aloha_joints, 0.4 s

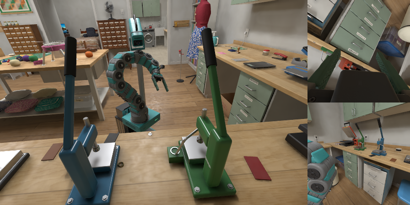R joints -91 -12 -2 33 -49 36 -94, 305 31 794, 74 -42 -52, 25 89 -37, 80. Torso joints 171. Camera 908 -711 1237, -59 63 -50, 75 66 -5
[-1.589, -0.208, -0.038, 0.580, -0.864, 0.636, -1.640, 1.00, 0.171]

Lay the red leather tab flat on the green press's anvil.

[-1.585, -0.208, -0.042, 0.589, -0.853, 0.626, -1.617, 1.00, 0.207]
